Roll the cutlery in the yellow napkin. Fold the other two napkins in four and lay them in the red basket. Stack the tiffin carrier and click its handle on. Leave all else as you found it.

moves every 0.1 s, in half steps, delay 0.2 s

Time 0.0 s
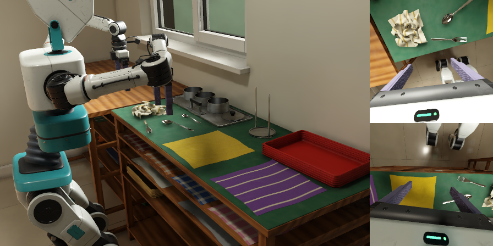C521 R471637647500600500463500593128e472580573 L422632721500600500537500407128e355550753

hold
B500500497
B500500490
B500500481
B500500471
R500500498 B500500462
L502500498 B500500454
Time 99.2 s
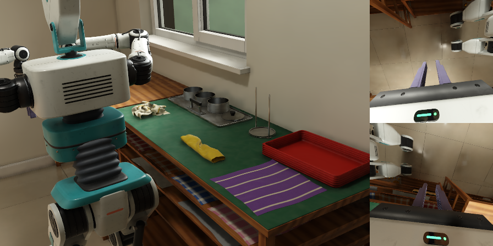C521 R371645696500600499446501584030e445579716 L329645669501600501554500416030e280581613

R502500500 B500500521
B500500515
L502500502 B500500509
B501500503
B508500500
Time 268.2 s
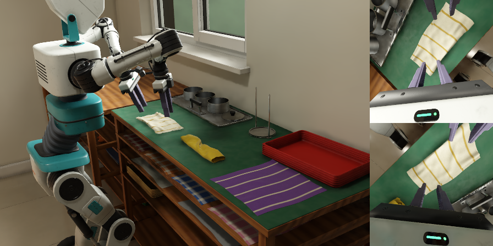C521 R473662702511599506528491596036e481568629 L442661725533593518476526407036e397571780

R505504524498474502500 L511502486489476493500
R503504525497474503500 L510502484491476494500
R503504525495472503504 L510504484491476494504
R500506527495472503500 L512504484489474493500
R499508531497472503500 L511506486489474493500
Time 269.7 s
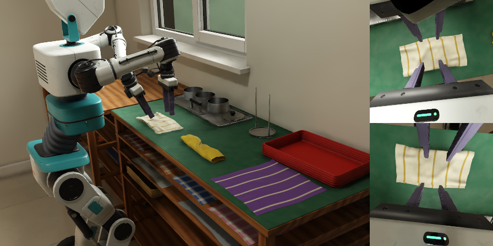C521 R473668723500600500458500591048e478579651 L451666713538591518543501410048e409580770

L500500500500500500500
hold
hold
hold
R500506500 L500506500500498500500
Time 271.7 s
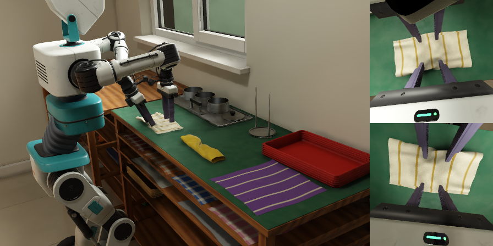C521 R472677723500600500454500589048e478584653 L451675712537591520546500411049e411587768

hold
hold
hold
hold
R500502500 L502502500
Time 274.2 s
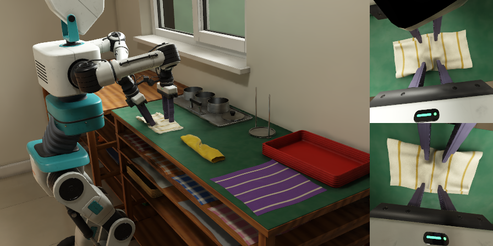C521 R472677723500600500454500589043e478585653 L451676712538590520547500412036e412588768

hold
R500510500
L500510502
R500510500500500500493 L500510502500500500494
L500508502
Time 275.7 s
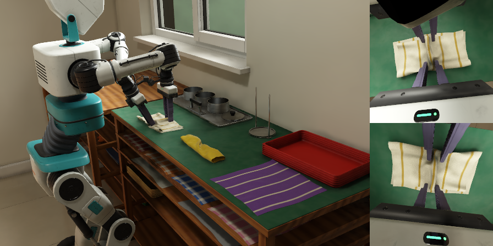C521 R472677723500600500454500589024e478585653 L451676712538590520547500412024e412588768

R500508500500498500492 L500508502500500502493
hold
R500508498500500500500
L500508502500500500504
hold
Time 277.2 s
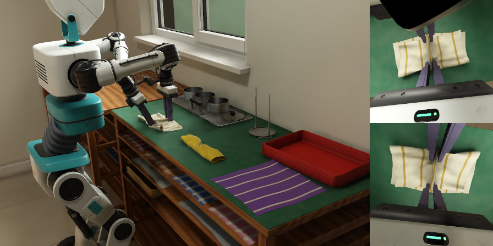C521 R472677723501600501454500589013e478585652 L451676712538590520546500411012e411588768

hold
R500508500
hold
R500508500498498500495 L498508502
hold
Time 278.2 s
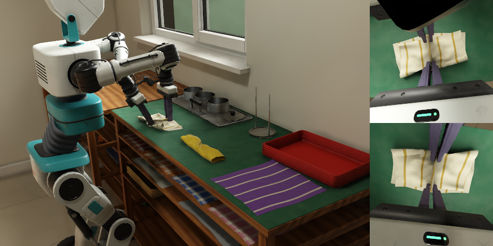C521 R472677723501600500454500589010e478585653 L451676712538590520546500411006e411588768

hold
hold
hold
hold
hold
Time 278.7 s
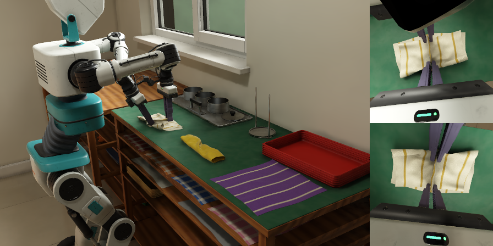C521 R472677723501600500454500589010e478585653 L451676712538590520546500411006e411588768

hold
hold
hold
R500510500
hold
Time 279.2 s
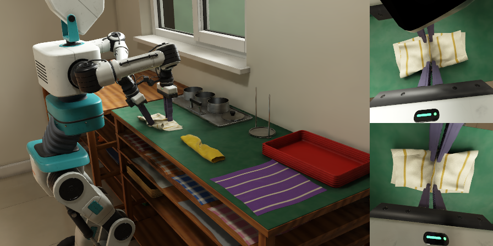C521 R472677723501600500454500589010e478585653 L451676712538590520546500411006e411588768

R500508498
hold
hold
hold
hold
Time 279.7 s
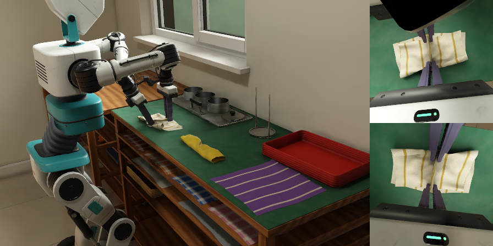C521 R472677723501600500454500589010e478585653 L451676713538590520546500411006e411588768

hold
hold
hold
hold
hold
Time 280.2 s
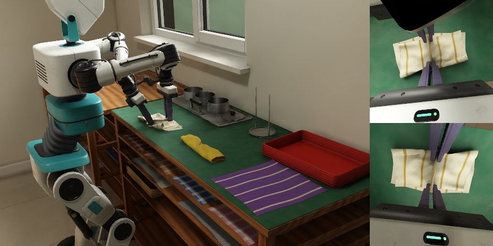C521 R472677723501600500454500589010e478585653 L451676713538590520546500411006e411588768

hold
hold
hold
hold
hold
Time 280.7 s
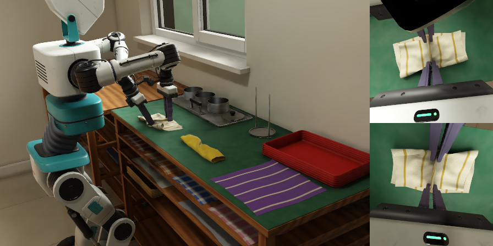C521 R472677723501600500454500589010e478585653 L451676713538590520546500411006e411588768

hold
hold
hold
hold
hold
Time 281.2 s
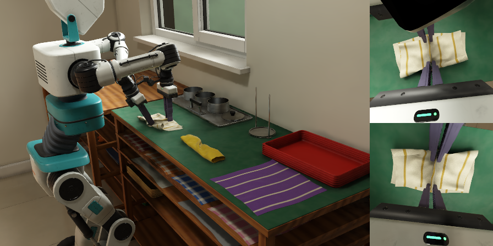C521 R472677723501600500454500589010e478585653 L451676713538590520546500411006e411588768

hold
hold
hold
hold
hold
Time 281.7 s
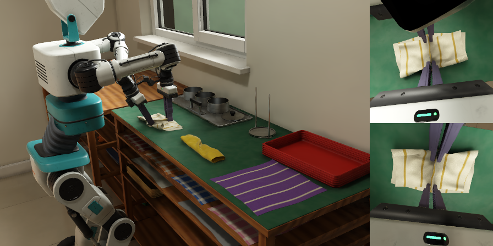C521 R472677723501600500454500589010e478585653 L451676713538590520546500411006e411588768

hold
hold
hold
hold
hold
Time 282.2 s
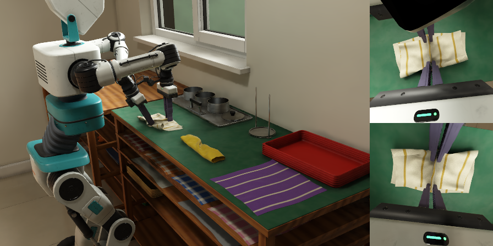C521 R472677723501600500454500589010e478585653 L451676713538590520546500411006e411588768

hold
hold
hold
hold
hold
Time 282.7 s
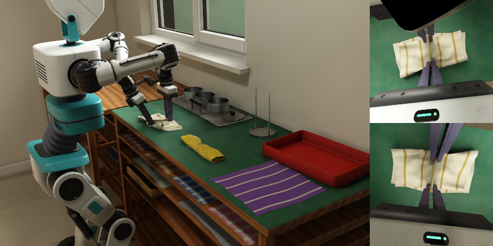C521 R472677723501600500454500589010e478585653 L451676713538590520546500411006e411588768

hold
hold
hold
hold
hold
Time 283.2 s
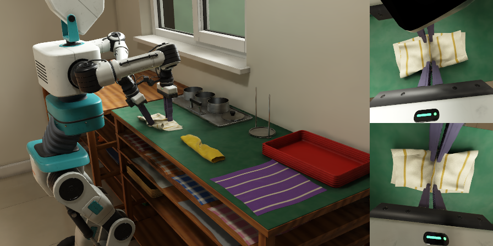C521 R472677723501600500454500589010e478585653 L451676713538590520546500411006e411588768

hold
hold
hold
hold
hold
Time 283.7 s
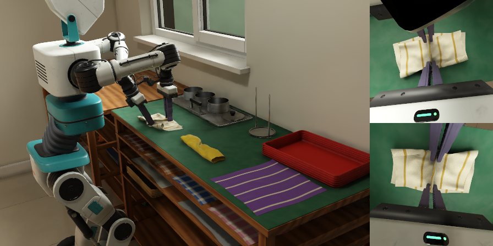C521 R472677723501600500454500589010e478585653 L451676713538590520546500411006e411588768

R500500500500500500504
R500500500500500502510
R500498500500500502508
R502494500498498502521
R505494503
R509496506500500500523
R510498508
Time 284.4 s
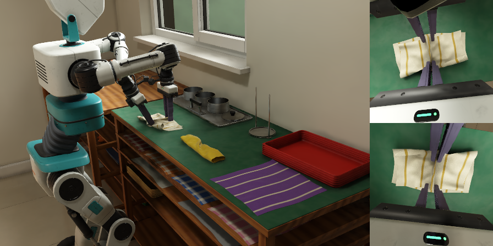C521 R472676723500600499453500588020e478585653 L452676713538590520546500411006e411588768

R512498509500500500518
R511502507
R507506506
R505506503
R504506501
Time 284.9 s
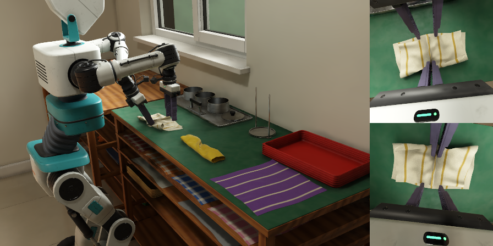C521 R475676725500600499453500588049e478585654 L452676712538590519546500411006e411588768

hold
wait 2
R500502500
R500504502
R500506500
R500506500
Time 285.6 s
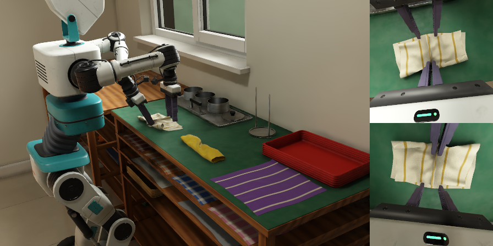C521 R475677725500600500453500588049e478586654 L452676713538590519546500411006e411588768

hold
R500506500
R500508500
hold
R500508500500500500494
hold
R500508500500500500494
hold
R500506500
hold
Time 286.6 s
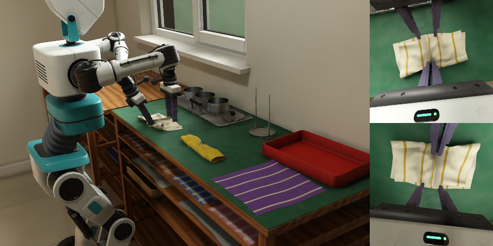C521 R475677726500600499453501589043e478586655 L451676713538590520546500411006e411588768

R500508500502500500493
hold
hold
hold
R500506500500500502493
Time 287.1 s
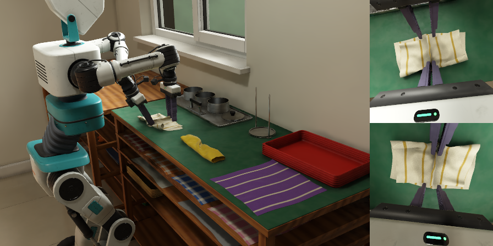C521 R475677726500600500454500589036e478586654 L451676713538590520546500411006e411588768

R500508500
hold
hold
R500508500500500500494
hold
hold
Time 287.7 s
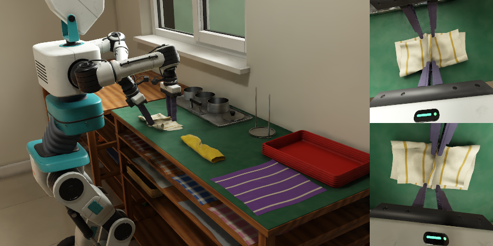C521 R475677725499600499454500589030e478586655 L451676713538590520546500411006e411588768

hold
R500506500502500500493
R500508500
R500508500500500500500
hold
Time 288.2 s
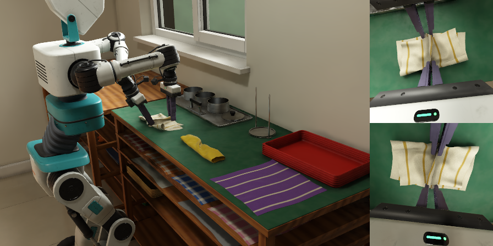C521 R475677725500600500454500589017e478586654 L452676712538590520546500411006e411588768

R500508500500500500494
hold
hold
hold
R500510500500500500495
hold
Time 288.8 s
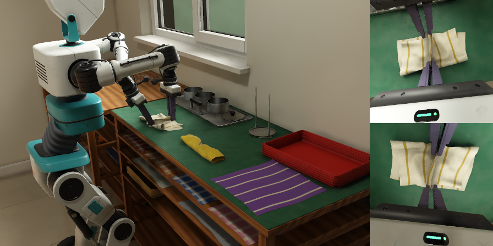C521 R475677726500600500453500589012e478586655 L451676712538590520546500411006e411588768

R500508498500500500503
hold
R500508500500500500495
hold
hold
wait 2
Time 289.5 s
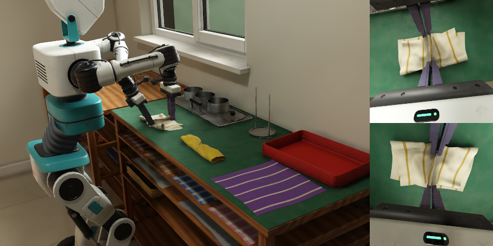C521 R475677726500600500453500588006e478586655 L451676712538590520546500411006e411588768

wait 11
L500500500
L498500500
R500508500 L498500500500500500495
hold
hold
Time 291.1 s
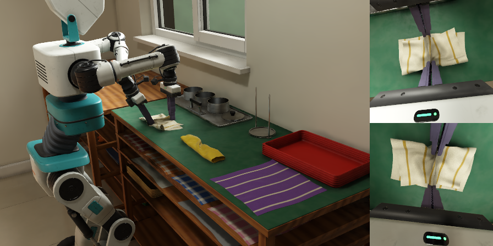C521 R475677726500600499453500588002e478586655 L451676713538590520546500411005e411588768

L500502500
hold
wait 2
R500498500 L500492500
R500488500 L500482500
R502472500 L500468500
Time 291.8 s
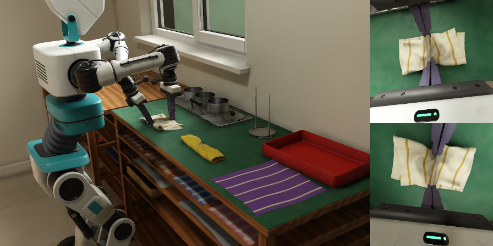C521 R475677725500600499453500588002e478586655 L451675713538590520546500411002e411588768

R502458500 L500458500
R502452500 L500454500
R500452500 L500452500
R500450500 L500452500e492466500
R502450500 L502450500
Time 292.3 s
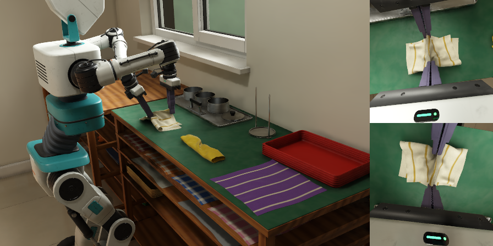C521 R475667725500600500453500588002e478582653 L451665712538590520546500411002e410583769

R502450500 L502450500
R502452500 L502452502
R502452502 L502452502
R502452502 L502452500
R504452501 L504452501
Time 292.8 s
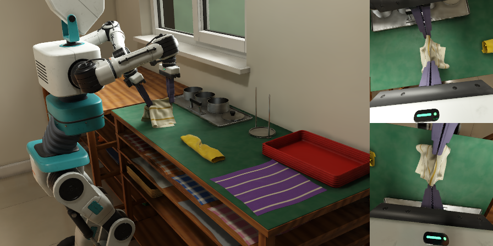C521 R475654726500600500453500589002e477576651 L452651713538590520546500411002e407575770

R504452501 L504452501
R502458500 L502458500
R502466500e491478502 L502464500
R502474502 L502474502
R500482502 L500484500
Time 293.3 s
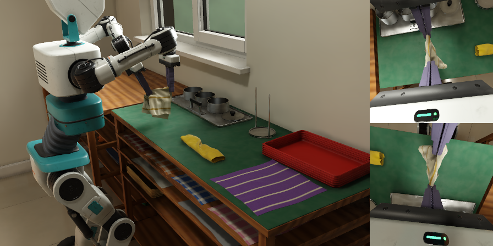C521 R476641726500600500453500588002e476570651 L452639713538590520546500411002e404569771

R500492500 L500492500
hold
hold
hold
hold
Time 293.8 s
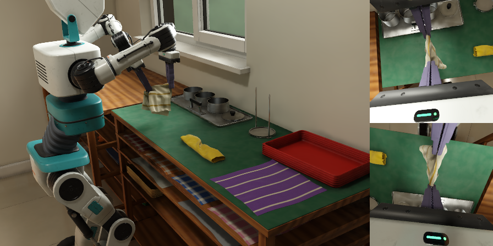C521 R476638726500600500453500588002e474568651 L452635713538590520546500411002e403567771

hold
hold
hold
hold
hold
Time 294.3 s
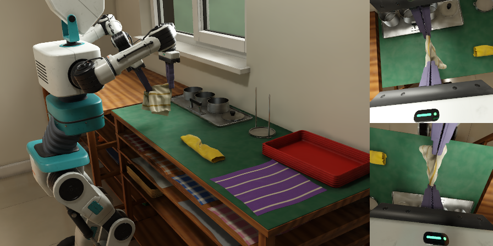C521 R476638726500600500453500588002e474568651 L452635713538590520546500411002e403567771

hold
hold
R502498498500506500500 L500500502500504500500
R503494495500512500500 L497498505500512500500
R502492490500518500500 L494496509500518500500
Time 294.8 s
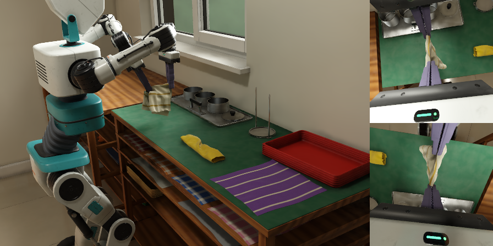C521 R476638726500600500454500589002e474568651 L452635713538590520546500411002e403567771

R501492488500522500500 L493496511500522502500e475500527
R501490488500526500500 L493496511500526502500
R501490486500528500500 L493494511500528500500
R501490486500528500500 L493494513500528500500
R501492486498526500500 L495496513500526500500
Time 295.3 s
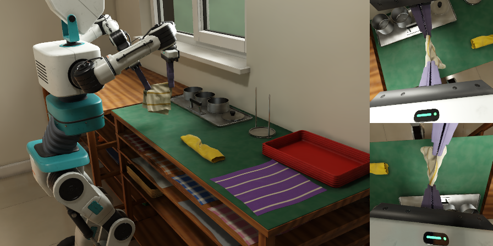C521 R477635723500600500473500596002e475566648 L451634716541591512527500404002e398567777

R499492485498526500500 L495496511500526500500
R497492487500528500500 L493494511500528500500
R497492487500528500500 L493494511500528500500
R497494487500528502500 L495496511502528500500
R497494487500528502500 L495496511500528500500
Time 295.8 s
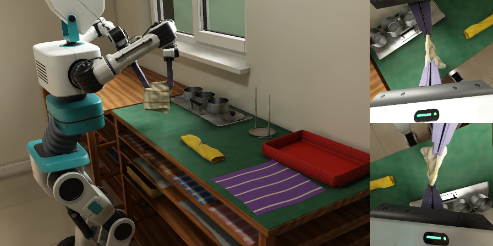C521 R476633719500600500499500600002e475563645 L449632719543590500501500400002e389571786

R495494487500528500500 L495496511500526500500
R493494486500528500500 L497496512500526500500
R493496484500526500500e496484489 L499494512500528502500
R493496486500526500500 L499494512500528502500
R490494488500528500500 L499496512500528500500
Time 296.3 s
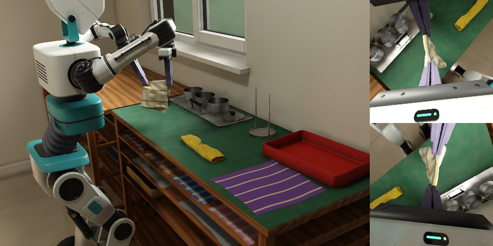C521 R475631715499600500526500597002e475561641 L448631722541590489475500403002e381576792

R489496485500528500500 L501496513500528500500e479510512
R489496485498528500500 L502496511500528500500e481508510
R490496490498528500500 L502496509502526498500
R488498491500528500500 L502498509502526498500
R488498489500528500500 L502498511500528500500
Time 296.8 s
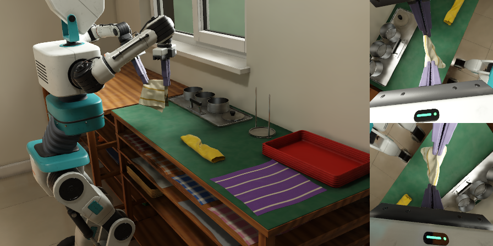C521 R472630712500600500550500586002e474557637 L449630725537590478450500414002e375579796

R486496489500526500500 L502496509500528502500
R486496489500526502500 L504496509500528500500
R486498489500528502500 L505498507500528500500
R486498491500528500500 L504498509500528500500
R486498491500526500500 L505498507500526500500
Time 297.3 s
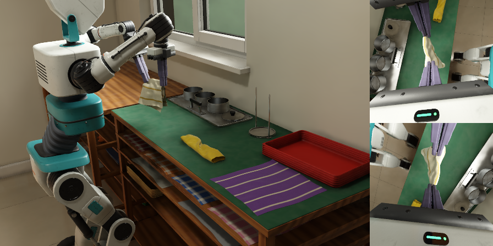C521 R469630709499600500571501570002e473554635 L449629728530590470429500430002e374583797

R488498491500524500500e492484492 L505498505500524500500
R489498493500520500500 L505498505500520500500
R491498496500514500500 L503500505500514500500
R493500496500510500500 L502500502502510500500
hold
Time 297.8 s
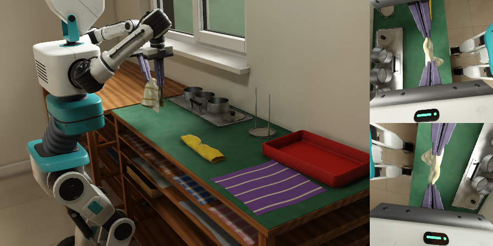C521 R465629707499600500585500553002e471551632 L451629730523590463415500447002e376585797

hold
hold
L500502502
hold
L500500500
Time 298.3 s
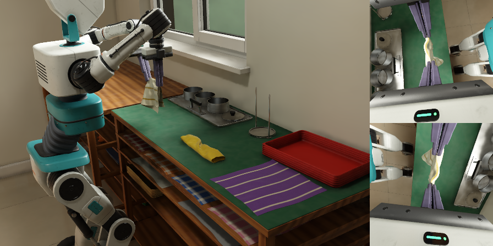C521 R464629706500600500587500550002e471550632 L451629730521591464413500450002e377585796

B500500499
B499500495
B499500488
B498500481
B497500474
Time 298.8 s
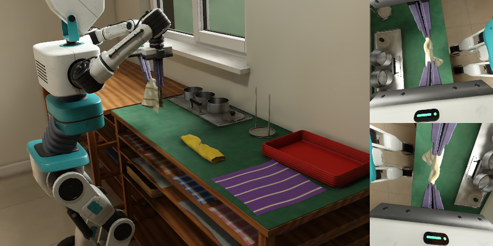C521 R465629705500600500587500549002e471550631 L451629729521591463413500451002e377585796

R500500498 B496500468
B496500462
B495500456
B495500451
R500498498 L500500498 B494501446
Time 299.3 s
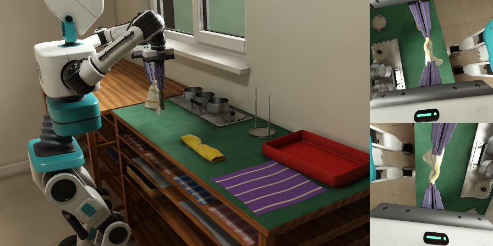C521 R467629692500600501592500538002e465550619 L456629717516591461408500462002e390585794

B494501440
B493500435
R500500498500502500500 B492500432
L500500498498502500500 B492501429
R498500500 B492501425
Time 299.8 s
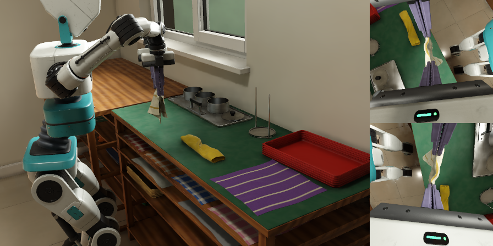C521 R467629667500600501599500516002e449550598 L462629694507591458401500484002e414585784

B492500422
B491500420
B491501419
L500498502500500498500 B491501418
B491501417
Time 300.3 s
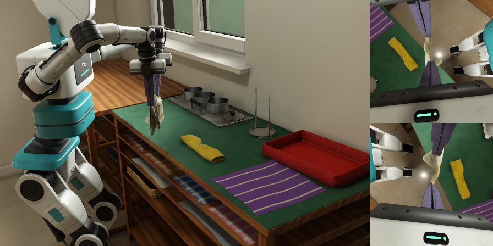C521 R458629636500600501599500486002e421550575 L462629662494590457401500514002e441586764

B491501417
L498500500 B491501418
B491500419
B491500420
B492501422
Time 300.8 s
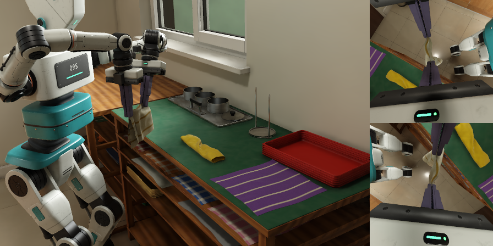C521 R439629607500600501589500455002e384550561 L451629631481590462411501545002e463586734

B492501425
B492501429
B493500432
B493500436
R500500500500500502500 B493500441
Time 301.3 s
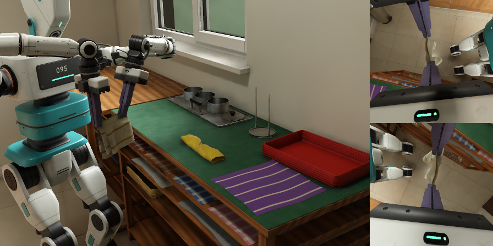C521 R414629587501600501573500432002e348550558 L433629607471590469427501569002e474586701

B494501446
L502500502 B495501451
B496500456
R502500500 B496500462
B496500469
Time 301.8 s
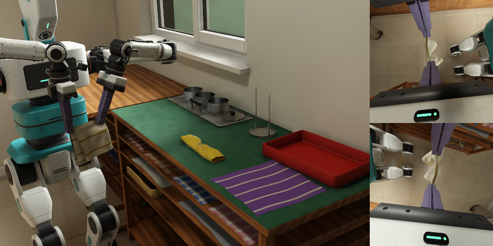C521 R393629577500600501557501418002e322550564 L416629593465590475443501582002e476586675

B497500475
L502500500 B498500481
B499500488
R502500500 L502500500500498500500 B500500495
B502500499
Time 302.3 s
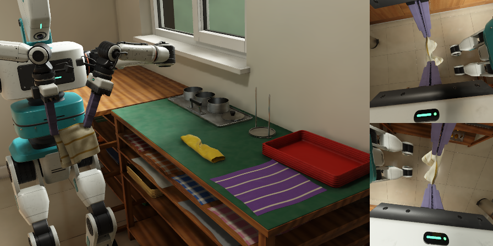C521 R383629574500600501548501412002e309550569 L406629588463590479452501588002e474586662

B507500500
B514500500
B520500500
B526500500
B532500500
